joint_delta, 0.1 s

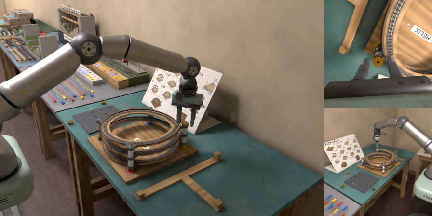R joints 6 54 -15 57 13 70 127, 701 -153 142, 0 0 -100, -55 83 0, 42. Torso joints 512. Base. Camera 38 -886 691, 53 72 -45, 81 -59 3

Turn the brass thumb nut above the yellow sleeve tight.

R500500499499500501502500 B500500500
